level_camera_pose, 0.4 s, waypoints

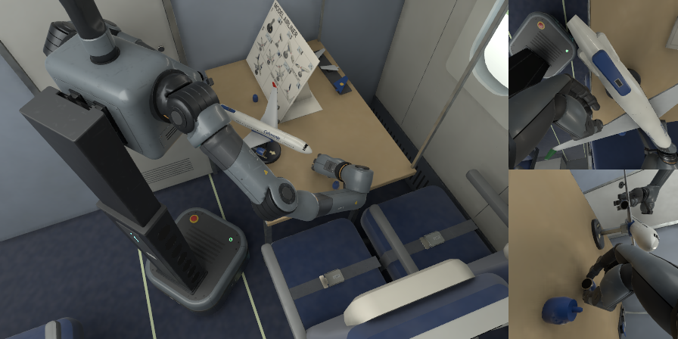R 185 1067 697, 11 81 57, -90 -16 40, 9, tips 16 27 123, 25 62 125, 6 43 74, -13 40 66. L -138 961 784, 81 17 -56, 17 -98 -4, 17, tips 16 -30 123, 25 -64 125, 6 -63 124, -13 -40 67. Base. Camera 1939, -5 84 55, 100 6 0
R546767424511581557410484540009t500500500i500500500m500500500r500500500 L465740446581517444517402496017t500500500i500500500m500500500r500500500 B500500500

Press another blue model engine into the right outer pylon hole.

R546766424511581557410484540000t509553467i496451461m500500495r500500495 Li500499500
